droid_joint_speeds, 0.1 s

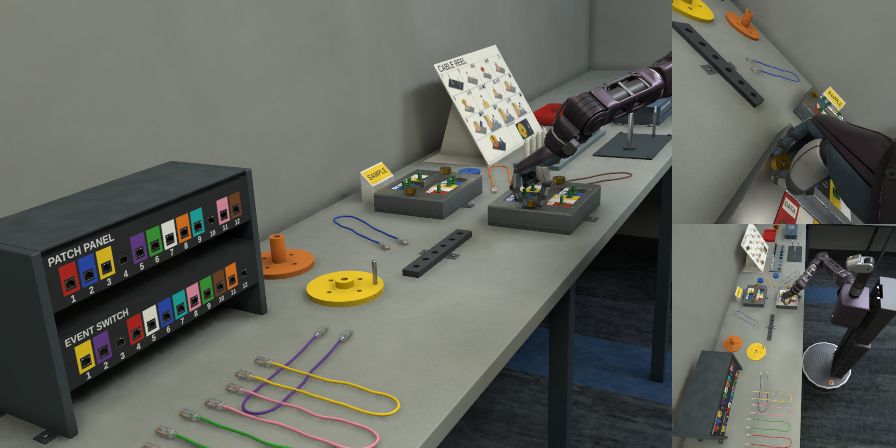R joints 87 55 -102 126 45 -62 69, 466 -124 56, 0 1 -100, 97 26 0, 15, tips 9 24 104, 21 48 104, 1 55 105, -9 35 47, -18 35 43. Torso joints 641. Base. Camera -289 1181 529, 67 -67 -32, -72 -69 -8

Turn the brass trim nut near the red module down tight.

[0.01, 0.00, -0.04, 0.06, -0.08, -0.08, 0.20, 1.00, 0.012, 0.006, -0.003, 0.000, 0.000, 0.000, 0.000, 0.000, 0.000, 0.003, 0.016, -0.005, 0.000, 0.000, 0.000, 0.000, 0.000, 0.000, 0.00]
